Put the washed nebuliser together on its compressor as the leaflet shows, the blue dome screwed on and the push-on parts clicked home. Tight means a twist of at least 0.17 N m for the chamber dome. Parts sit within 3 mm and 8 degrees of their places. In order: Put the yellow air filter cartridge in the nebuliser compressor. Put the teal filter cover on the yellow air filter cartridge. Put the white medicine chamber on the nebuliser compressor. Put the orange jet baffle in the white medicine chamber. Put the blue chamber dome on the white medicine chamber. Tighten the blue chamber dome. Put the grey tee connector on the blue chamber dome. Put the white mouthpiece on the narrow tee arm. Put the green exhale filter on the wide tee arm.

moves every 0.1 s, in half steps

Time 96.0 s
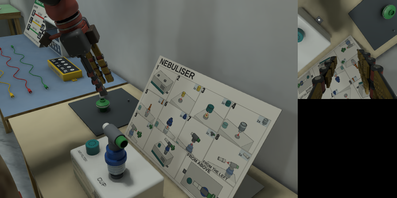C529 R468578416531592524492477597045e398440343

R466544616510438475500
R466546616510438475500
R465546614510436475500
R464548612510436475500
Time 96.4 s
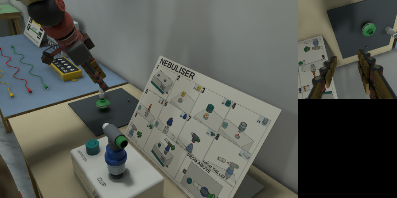C529 R462588440532585542448478583045e401449351

R464552612510436475500
R466552611510438475500
R468552610509438476500
R467554608509438476500
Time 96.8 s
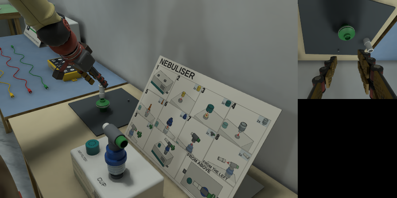C529 R455599463525577559416487552045e404465361

R468556606510438475500
R471554598509442476500
R479542576507456481500
R485532553506472489500
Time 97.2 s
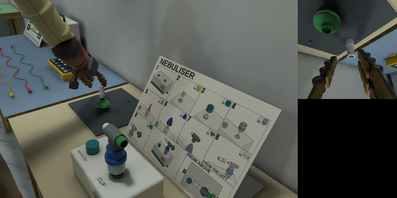C529 R450609482513572568402499520045e410477375

R492516526505486496500
hold
hold
hold
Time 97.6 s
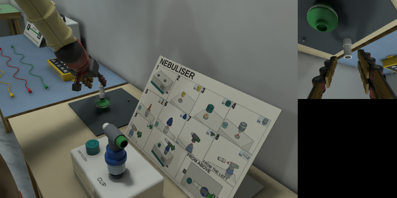C529 R449611484511571570401500516045e411480378

R501514513
R505528529
R505540539
R507538539
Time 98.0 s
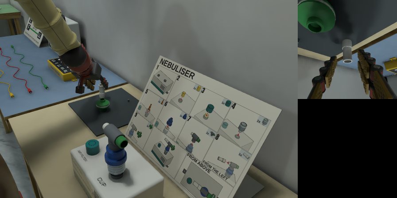C529 R450617491511571570401500516045e413485383

R506534531
R505524524
R501512513
hold
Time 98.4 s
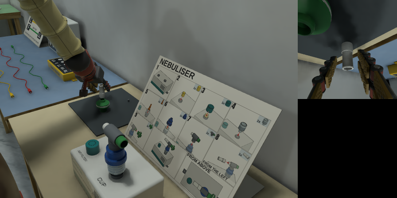C529 R451622495511571570401500516045e415491388

hold
hold
R501496497500500500460
R499498498500500500460
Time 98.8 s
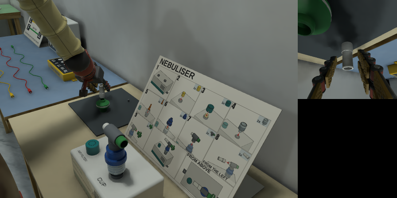C529 R451622495511571570401500516045e415491388

R499498498500500500460
hold
hold
R500496496500500500460
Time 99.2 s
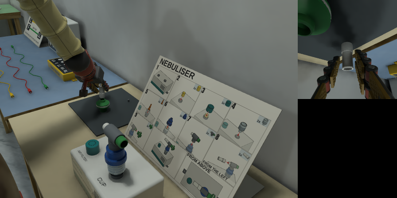C529 R451622495511571570401500516028e415491388

hold
hold
hold
hold
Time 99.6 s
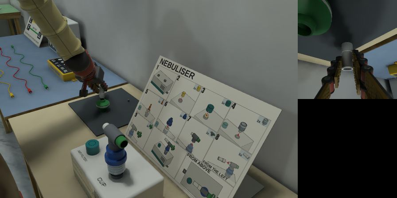C529 R451622495511571570401500516021e415491388

hold
hold
R499464487498500496500e488488479
R502434472494502492500
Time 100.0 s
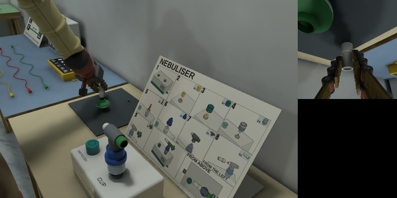C529 R451619494512571569401502516021e414490386

R506414438482504480500
R508420404468504471500
R510432380461506465500
R514442374459508464500e452456426
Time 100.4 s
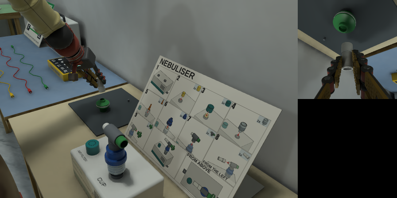C529 R453604474530579553405525517021e404478370

R515450372459508464500
R517452372459508464500
R516456369459508464500
R515456367458508462500
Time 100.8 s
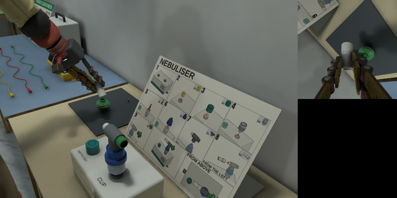C529 R456596449552580529415551510021e396471355

R514458365458508462500
R514460365460508461500
R517462366460508461500
R518464364458510462500
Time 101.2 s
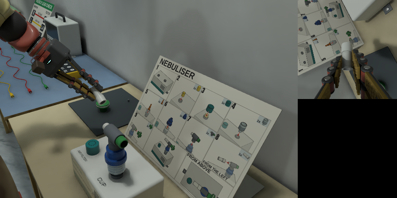C529 R459588422572569506431573497021e391469345

R518466364458510462500
R516468364460508461500
R517472366461508463500
R518478370463508464500
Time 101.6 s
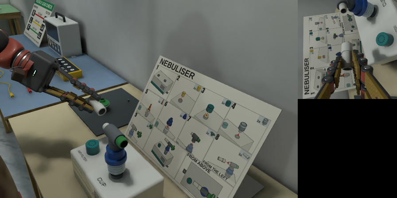C529 R463583395587548487451584479021e390468341

R517490395471508472500
R514500427483504482500
R509504463491504491500
R503500483496502497500
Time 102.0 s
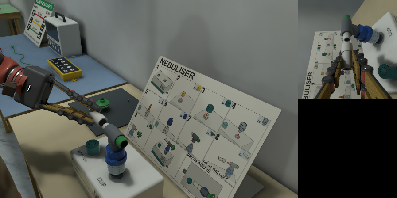C529 R466584383591535480460587471021e390471342

hold
Re511474548
hold
hold
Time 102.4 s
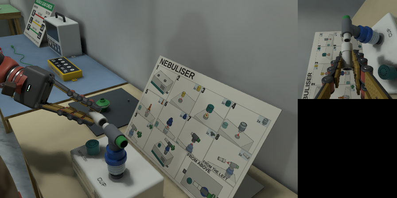C529 R466583383591536479460586470021e391470344

R505500491499500498500
R508500485
R510500484
R507498488
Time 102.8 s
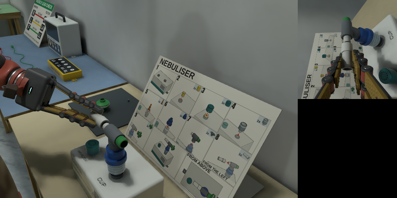C529 R467584381591535479460587470021e391470344

R506498489
R504498489
hold
hold
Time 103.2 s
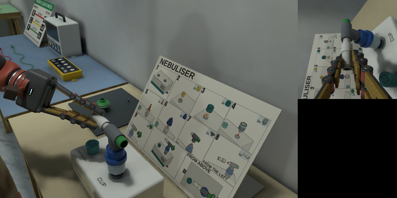C529 R468584379591535479460587470021e391470343

hold
hold
R504498494
R507498488
R508498485
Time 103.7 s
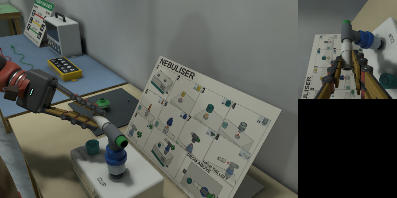C529 R469584378591535479460587469021e391470343

R510498484
R510498484
R513500485
hold
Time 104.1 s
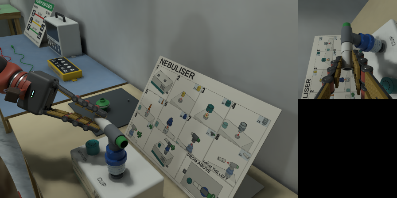C529 R470584377591535479460587470021e391470341

R509500491
hold
hold
R503498496
R497498499
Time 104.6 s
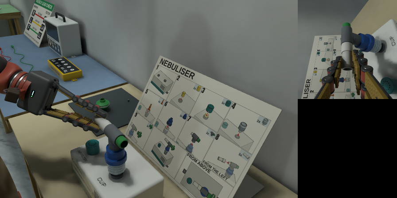C529 R470584377591535479460587470021e391469341

R498498501
hold
R497496499
hold
R499496498500500500517
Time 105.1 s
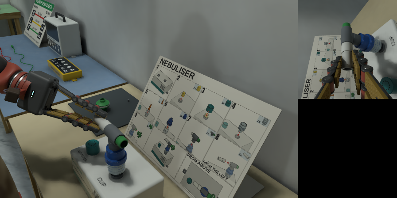C529 R470584377591535479460587470021e391470342

R499498498
hold
R499498498
hold
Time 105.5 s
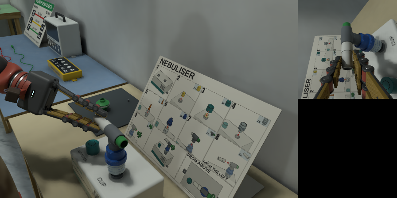C529 R470584377591535479460587469027e391470342

hold
hold
hold
hold
R484500527515506504534
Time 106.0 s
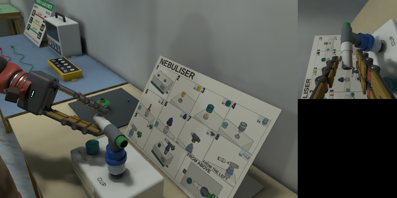C529 R470584377591535479460587469038e391470342

R468506559530512508500
R459516592547518511500
R459528610557522513500
R460534621565526516500
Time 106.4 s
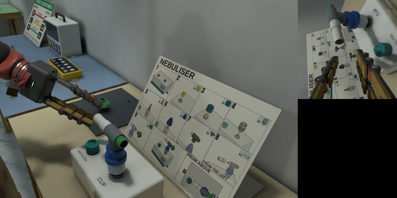C529 R463587393586546480453588500042e391471347

R460538623568526517500
R463540619568524517500
R463540619567524515500
R464540621567524515500
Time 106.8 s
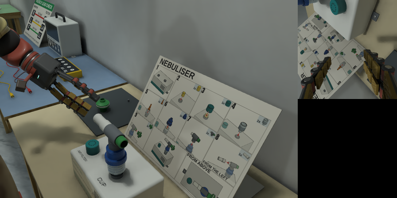C529 R455596418578562490449572546072e391476355

R465542623568524517500
R467544622569524516500
R469544621569524516500
R472544619568522517500
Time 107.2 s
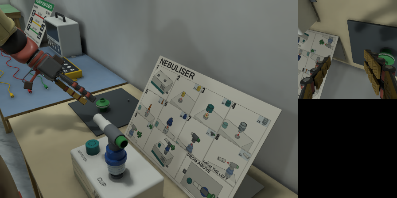C529 R448605443571570507455537581072e392483365

R474544614565520516500
R483538590550516512500
R491530560533510509500
R498514529518502505500
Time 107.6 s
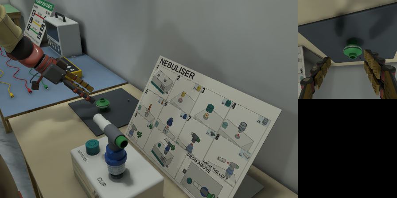C529 R445613462567571522465504594072e392489374

hold
R499496498
hold
R500500500
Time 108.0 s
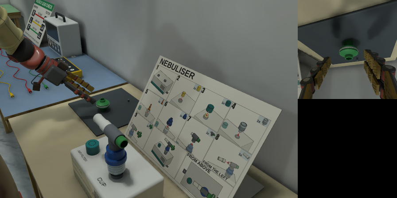C529 R445614464566571525464501593072e392489374

R511514506
R525528510
R535538514
R538538515
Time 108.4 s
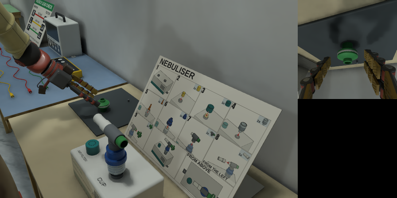C529 R449619466566571525464501593072e394493379

R534534511
R527526505
R513512500
R504502498
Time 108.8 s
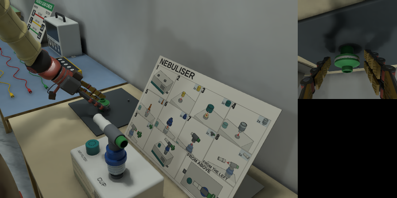C529 R455626468566571525464501593072e397498383

hold
hold
R499496498502500499460
R499496498502500499460
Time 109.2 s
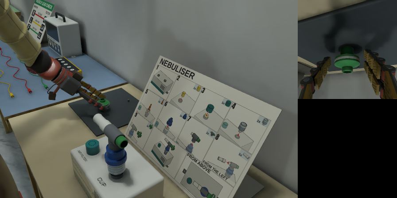C529 R455626468566571525464500593072e397498383

R499496498500500500460
hold
hold
R500496496500500500460
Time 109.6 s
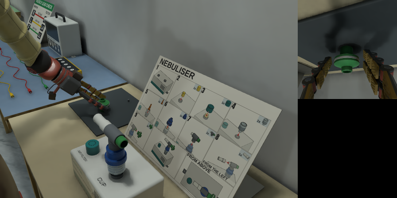C529 R455626469566571525464500593065e397498383

R500496496500500500460
R500496496500500500460
R499498498500500500460
R499498498500500500490
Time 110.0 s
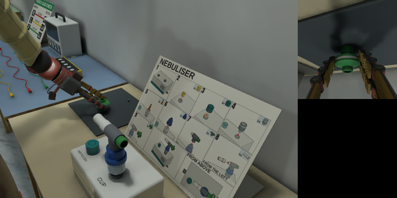C529 R455625468566571525464501593050e397498383

R499498498502500499490
R501498497503500501490
hold
hold
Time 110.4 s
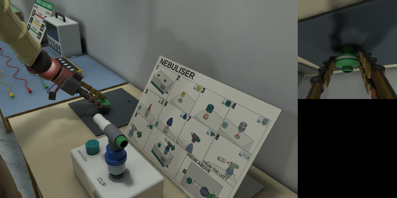C529 R455625468566571526464500593049e397498383

R499498498
R499498498500500500500
hold
hold
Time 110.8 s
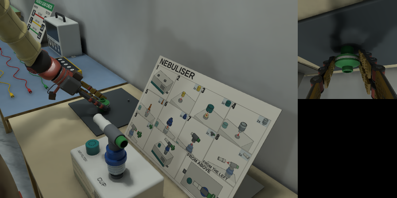C529 R455625468566571525464500593049e397498383

R501466493501502502500
R504434485501504506500
R512408464504512518500
R520404435505522529500
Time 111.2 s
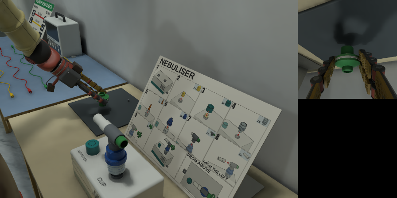C529 R456616465563574524467497594049e397489377

R527406417506528537500
R530414409505530539500
R532422403504530540500
R533426401504530540500
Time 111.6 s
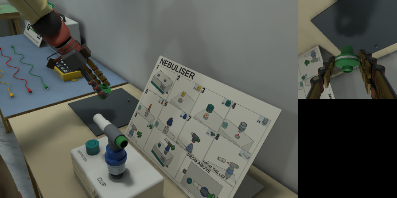C529 R462599448546587518487486598049e401468363

R534432398504530542500
R534436393504532542500
R534438393504530542500
R534438393505530539500
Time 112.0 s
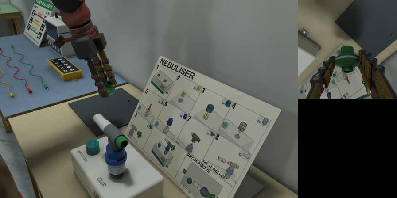C529 R469586427522596515512482598049e404453352

R534442393505530539500
R535446391506530541500
R536450388506528541500
R538452387506528541500
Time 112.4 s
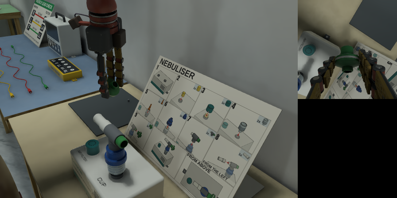C529 R476575405498598518536484592049e406449345

R538456387504528540500
R537460385504528542500
R538464385504528542500
R538470383506528541500
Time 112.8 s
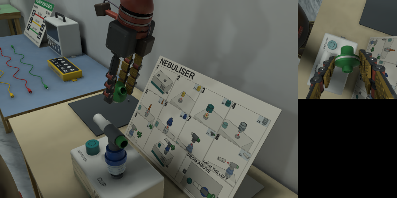C529 R484568382474593525557494582049e416449341

R537478381505528539500
R537488381505528539500
R535506382504528542500
R534524389504528542500
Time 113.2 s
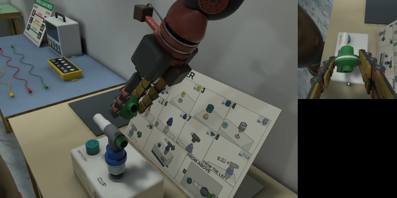C529 R492566359455582536572508569049e435454333

R525556408504524538500
R516576435504520531500
R502576466503514521500
R496556491500508509500
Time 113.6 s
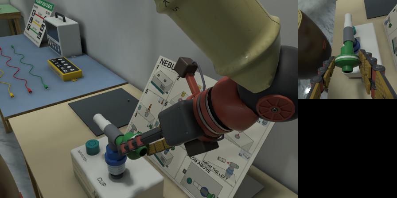C529 R497579344444568546577524559049e454467324

R492528502
hold
Re523488498
Re527488496
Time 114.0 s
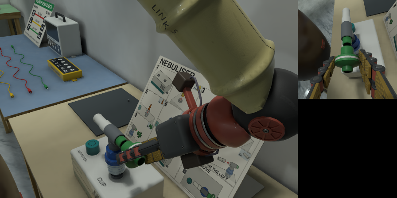C529 R496583345444569546578524558049e455468323

Re523492498
Re522494499
Re519494498
Re517496499
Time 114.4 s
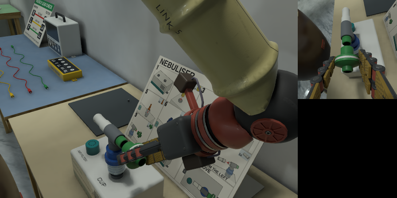C529 R497583344444569546578525558049e456468323

Re517496499
hold
R494498505
R490498511500498500500
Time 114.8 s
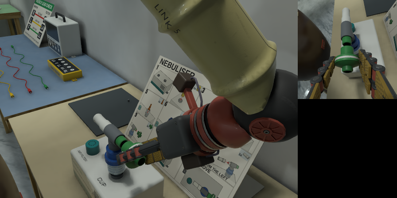C529 R496583345444569546578525558049e456468323

R488496512
R489496510
R491496509
R491498509
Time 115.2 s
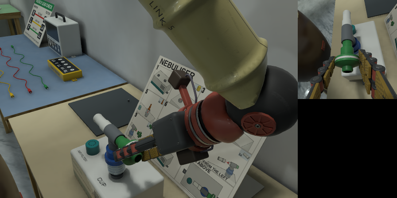C529 R494583347444569546577525558049e455467325

hold
hold
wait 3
R496496502
hold
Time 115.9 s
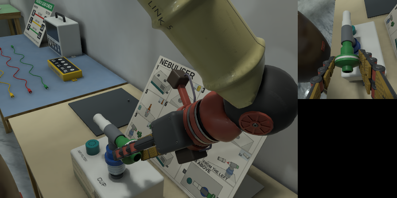C529 R494583348444569546577525558049e455467325

R495496503
R496496502
hold
hold
R494496505
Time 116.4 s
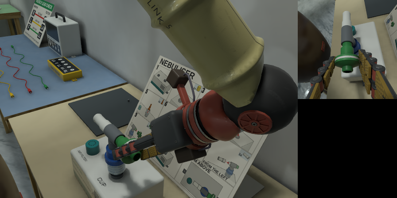C529 R494583348444569546577525558049e455467325

R489496510
R488496512
R488496512
R488498512
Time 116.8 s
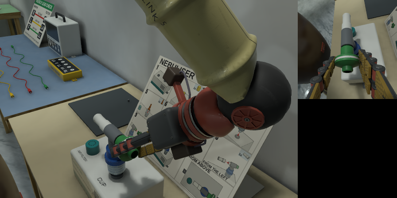C529 R492583350444569546578525558049e454466326

R488500512
R489500510
hold
hold
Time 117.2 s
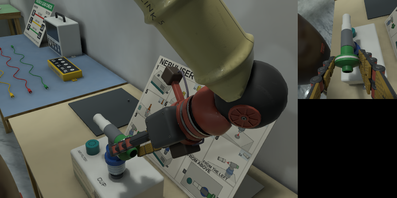C529 R492583350444569546578524558049e453465326

R495496503
R499494498
hold
R499494498
